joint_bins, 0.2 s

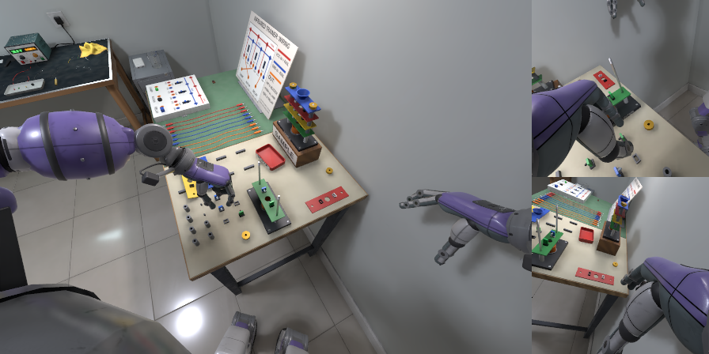R joints 17 92 -31 133 67 -33 28, 328 -249 201, -7 16 -98, 91 42 0, 96, tips 15 -12 123, 21 106 124, 4 106 125, -13 107 122. L joints 63 74 -83 112 107 -42 -40, 307 206 119, -24 -12 -96, -44 90 0, 14, tips 15 -26 124, 15 -68 126, 7 -43 72, -10 -40 66. Torso joints 524. Base. Camera 92 20 606, 56 16 -82, 27 -96 0

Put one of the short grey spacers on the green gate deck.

128 128 128 128 128 128 128 255 128 128 128 128 128 128 128 128 128 128 128 128 114 122 131 93 164 102 76 37 128 128 128 128 128 128 128 128 129 128 128 128 128 128 128 128
